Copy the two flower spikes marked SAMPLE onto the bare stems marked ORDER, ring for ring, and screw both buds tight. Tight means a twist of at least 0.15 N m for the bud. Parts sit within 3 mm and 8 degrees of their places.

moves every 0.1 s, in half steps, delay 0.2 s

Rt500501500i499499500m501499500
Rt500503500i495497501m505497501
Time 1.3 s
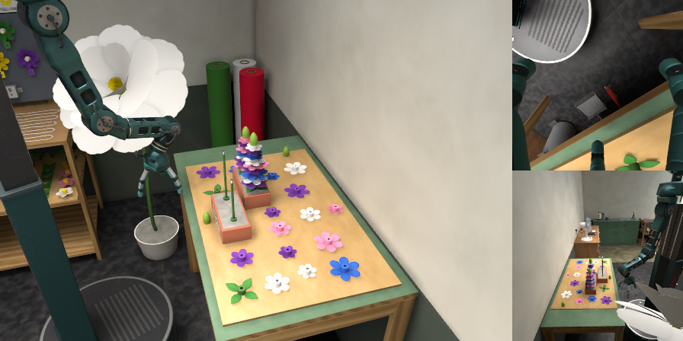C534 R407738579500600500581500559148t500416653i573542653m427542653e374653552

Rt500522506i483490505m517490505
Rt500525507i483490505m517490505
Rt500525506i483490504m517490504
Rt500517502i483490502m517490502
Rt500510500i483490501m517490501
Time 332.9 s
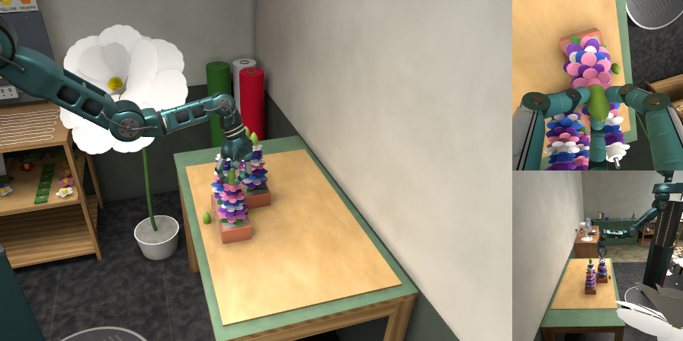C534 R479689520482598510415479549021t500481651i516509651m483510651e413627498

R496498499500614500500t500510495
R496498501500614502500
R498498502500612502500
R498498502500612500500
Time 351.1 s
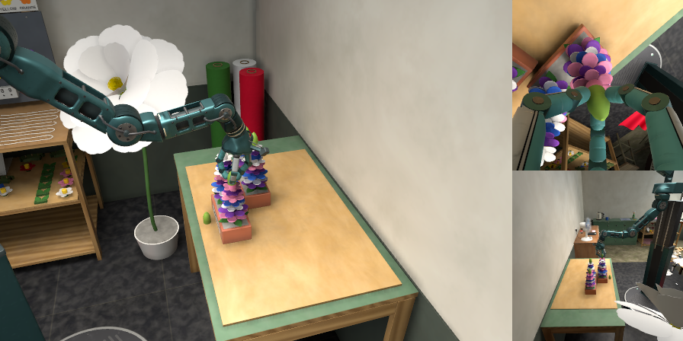C534 R479689520483598489417479448021t500481652i516509651m483510651e412629495

hold
Ri485490491m516490491
Ri485490491m516489491
Ri485490491m516489491
Rt500507497i492495496m508495496
R498496500500496500500t500501500i499500500m500500501
R498496500500484500500t500499500i501500500m499501500
R498498500500464500500t500499500i501501500m499501500
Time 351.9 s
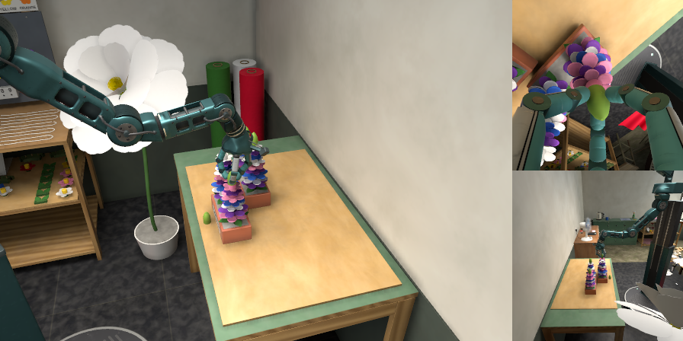C534 R479689521483598489418479447022t500481652i517510652m483510651e412630494

R498500500500436502500t500498499i501501499m498501499
R496500501500406502500t500498499i502501499
R496500501500386500500i502501500
R496500501500378500500
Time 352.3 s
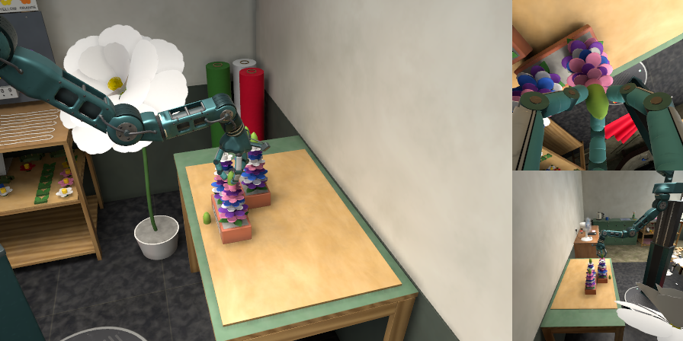C534 R479689520486598484434479428026t500478652i518510652m481511652e413629494

R498500502500380500500
R498498500500380500500
R498500498500380500500t500499501i501501501m499501501
R498498498500380500500t500498501
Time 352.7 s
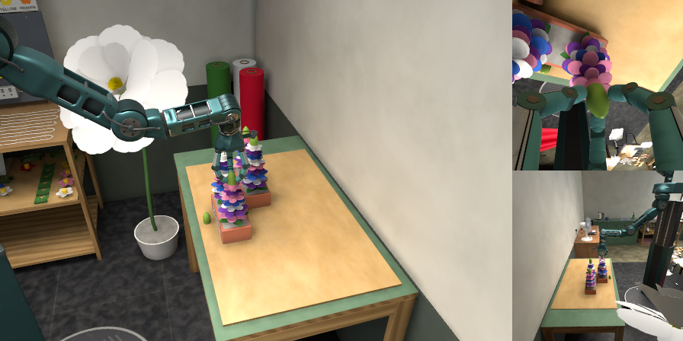C534 R478689520504598479519478404029t500477651i520511652m480511651e416626494

R498500500500380502500i502501501m498501501
R498498500500380502500
R498498498500380502500
R498500498500382500500
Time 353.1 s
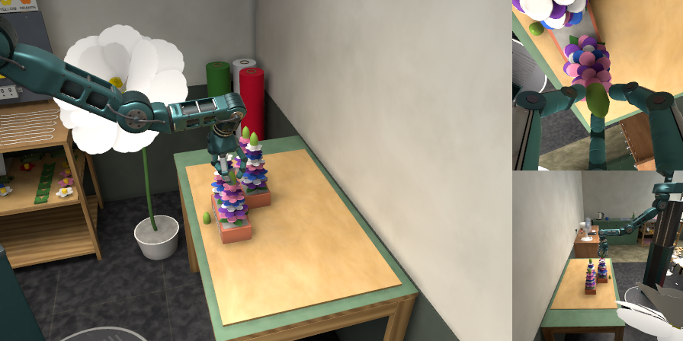C534 R478689520519598489585479452032t500475652i521512653m479512652e420621496

R500500498500380500500
R500500498500380500500
R502498498500380502500
R502500500500378500500
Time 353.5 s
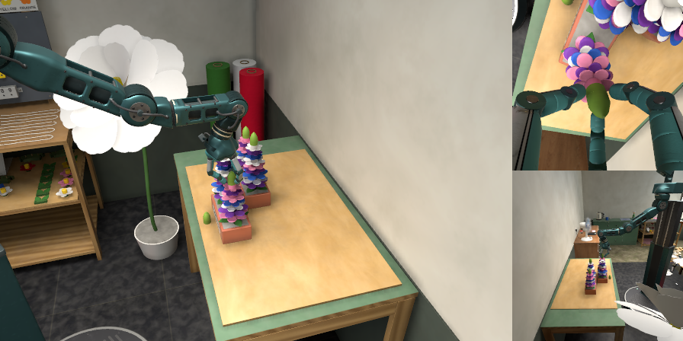C534 R478689520520598507592479533033t500475652i522512653m478512652e422617498

R502500500500378500500
R500500500498380500500
R500498498498406500500
R498500500498452500500
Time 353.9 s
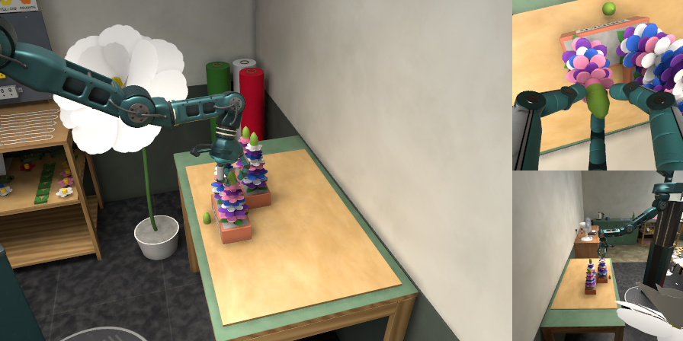C534 R479689520507598520535479591033t500475652i522512653m478512652e420619500

R500500500500486500500
hold
R500500500
Rt500505500i495497500m504498500
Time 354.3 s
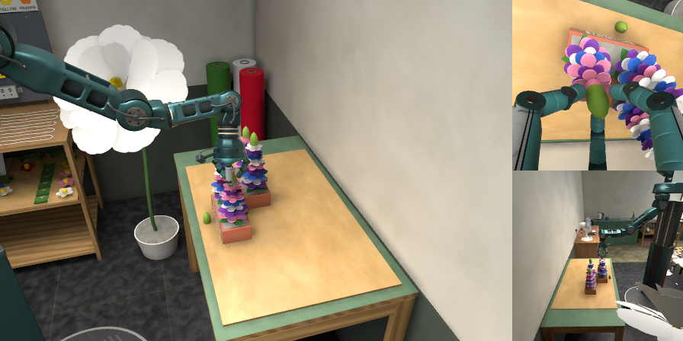C534 R478688520501598521504479598033t500475652i522512653m478512652e418621500

R500500502500504500500
R500500502500506500500m504498500
R500500500500508500500i497499499m502499499
R500500500500520500500t500506497i491495495m509495496
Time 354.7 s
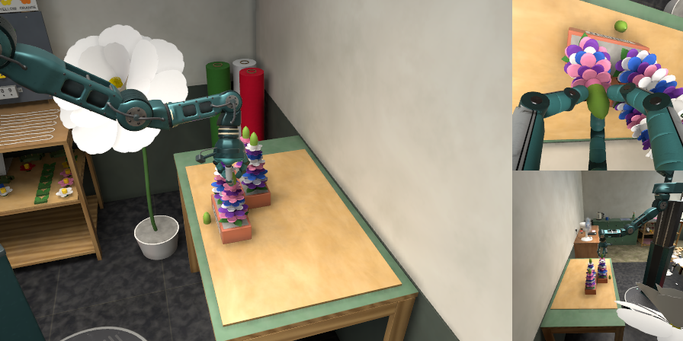C534 R478689520501598521505479598026t500479652i518510653m481511652e418621500

R498500502500542500500t500512494i484491491m515491492
R498500502500568500500t500515493i481489489m518489490
R500498502500594500500i482490490
R499498504500612500500
